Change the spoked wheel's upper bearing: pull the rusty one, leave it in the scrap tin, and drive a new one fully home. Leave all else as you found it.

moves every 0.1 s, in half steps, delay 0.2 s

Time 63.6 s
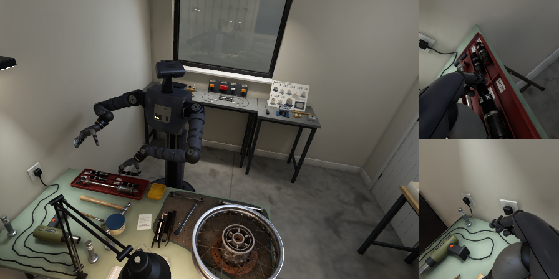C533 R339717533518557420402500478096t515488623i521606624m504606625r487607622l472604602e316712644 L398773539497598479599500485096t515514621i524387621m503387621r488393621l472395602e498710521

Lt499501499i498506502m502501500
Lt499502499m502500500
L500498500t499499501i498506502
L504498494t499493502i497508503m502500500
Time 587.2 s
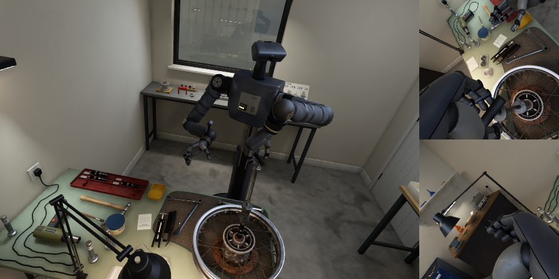C533 R507673466526509404403502474078t515500624i521593626m504593625r488594622l472595607e487695587 L565636429534594496593466490028t515475624i521431625m504433625r488433622l473431609e631603470

Lt500497500i500503500m500504500r500505500l500505500
Lt500497500i500503500m500504500r500505500l500505500
Lt500497500i500504500m500504500r500505500l500506500
Lt500497500i500499500m500505500r500505500l500506500
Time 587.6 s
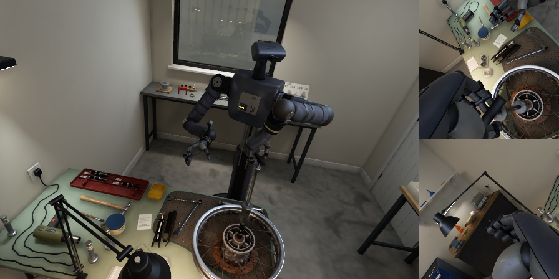C533 R507673466526509404403502474078t515500624i521593626m504593625r488594622l472595607e487695587 L565636429534594496593466490021t515472624i521435625m504437625r488439622l472437609e631603470

Lt500496500m500505500r500505500l500506500
Lm500501500r500505500l500505500
Lt500494499i500504500m500502499r500499500l500498500
Lt502478492i500513497m500507497
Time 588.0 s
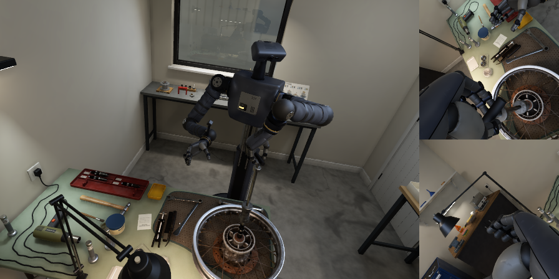C533 R507673466526509404403502474078t515500624i521593626m504593625r488594622l472595607e487695587 L564636429534594496593466490016t515469624i521436625m504441625r488444622l472443609e631603470

Lt504464482i500520492m501512494
Lt505463480i499520491m501513493
L501500502500494500500t503468485i499518493m501514494r500505498
L500498500500484500500t503465482i499521492m501516493l501501500
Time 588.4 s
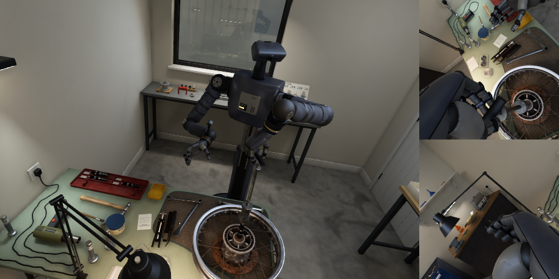C533 R507673466526509404403502474078t515500624i521593626m504593625r488594622l472595607e487695587 L565636429534594496593466490011t516466624i521437625m504441626r488444622l472442609e631603470

L499498498500466500500t502469485i500518493m501515493e507490502
L499500498502444499500
L501500497501424497500i499518493m500515493l500501500
L503500497499408498500e518478509
